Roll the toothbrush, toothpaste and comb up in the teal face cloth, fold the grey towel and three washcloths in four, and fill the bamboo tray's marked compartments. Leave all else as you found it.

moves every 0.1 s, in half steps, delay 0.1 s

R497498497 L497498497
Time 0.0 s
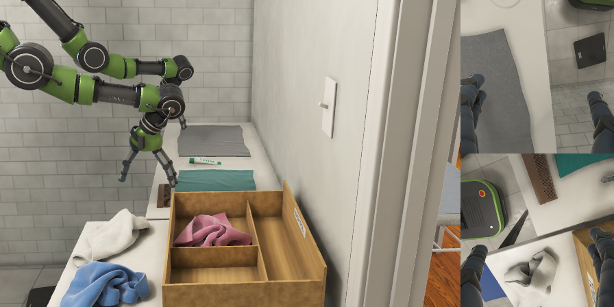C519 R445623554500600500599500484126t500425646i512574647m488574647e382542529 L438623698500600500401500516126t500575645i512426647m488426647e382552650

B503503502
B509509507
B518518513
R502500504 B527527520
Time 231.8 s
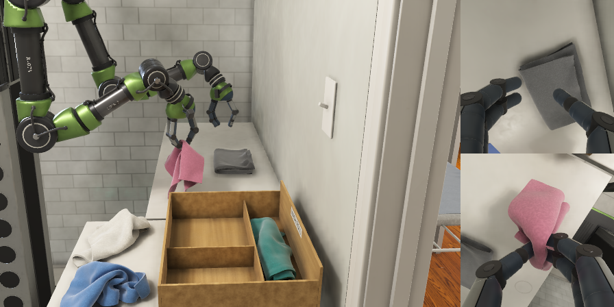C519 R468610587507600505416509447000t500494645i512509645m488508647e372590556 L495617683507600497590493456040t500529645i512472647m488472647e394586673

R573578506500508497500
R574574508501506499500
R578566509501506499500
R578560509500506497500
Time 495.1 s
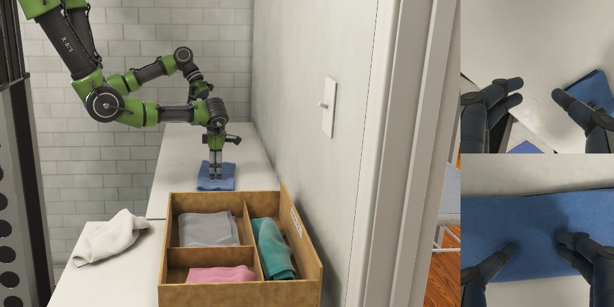C519 R490645625500600500500500400050t500466646i512533646m488533646e412573573 L472614681503600498576496435036t500527645i512474647m488474647e377581669

hold
hold
hold
Rm500501501
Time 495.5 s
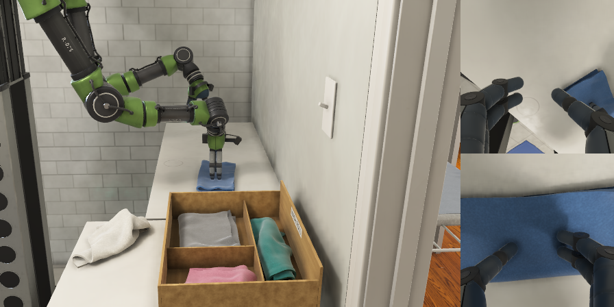C519 R490644625500600500500500400050t500466646i512533646m488533646e412573573 L472615681503600498576496435036t500527645i512474647m488474647e377581669

hold
Ri500499501
R499502499t500499499
R499504499
Rm500501500
R499504499
hold
R499504499t500500501m500501500
hold
Ri500500499
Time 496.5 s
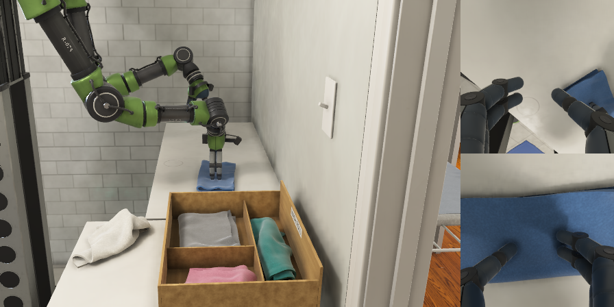C519 R490645625500600500500500400050t500466645i512533647m488533647e412573573 L472614681503600498576496435036t500527645i512474647m488474647e377581669

Rm500501500
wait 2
R499504499t500505500i500496500m500495500
hold
Rt500505500
Rt500505500i500496500m500495500
R496506499t500505500i500496500m500495500
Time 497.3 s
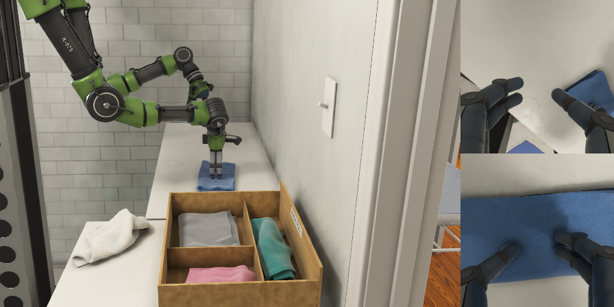C519 R490645625500600500500500400044t500470646i512531646m488530646e412573573 L472614681503600498576496435036t500527645i512474647m488474647e377581670

Rt500505500
R496504499t500505500i500496500m500495500
Rt500505500
R497506497t500505500i500496500m500495500
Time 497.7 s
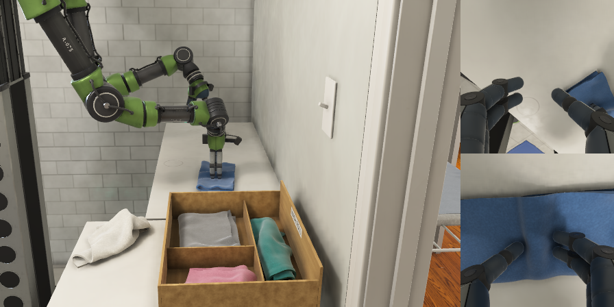C519 R490645625501600500500500400036t500474646i512528646m488526646e412573573 L472614681503600498576496435036t500527645i512474647m488474647e377581669

Rt500505500i500496501
Rt500505500m500496500
Rt500505500i500496500m500496500
Rt500505500i500495500m500496500
